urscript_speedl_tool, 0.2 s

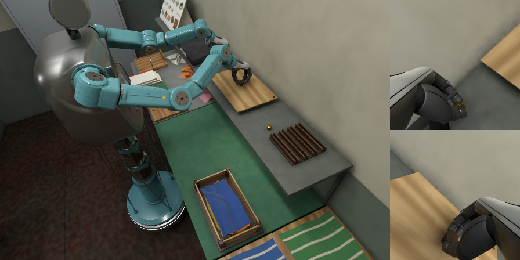R 144 692 943, 3 100 0, 93 -3 36, 18, tips 15 30 124, 21 63 125, 4 63 125. L 77 698 1194, 3 100 1, -93 4 -36, 9, tips 15 -37 126, 20 -62 125, 3 -62 126. Base. Camera 1064, -9 73 68, 99 12 0

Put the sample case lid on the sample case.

speedl(in_tool([0.002, -0.001, -0.032, 0.00, 0.00, 0.00]), a=5) # right
rq_move(245) # right
set_thumb([0.000, 0.000, 0.000]) # right
set_index([0.000, 0.000, 0.000]) # right
set_middle([0.000, 0.000, 0.000]) # right
speedl(in_tool([0.000, -0.001, -0.044, 0.00, 0.00, 0.00]), a=5) # left
rq_move(255) # left
set_thumb([0.000, 0.000, 0.000]) # left
set_index([0.000, 0.000, 0.000]) # left
set_middle([0.000, 0.000, 0.000]) # left
set_base([0.000, 0.000, 0.00])
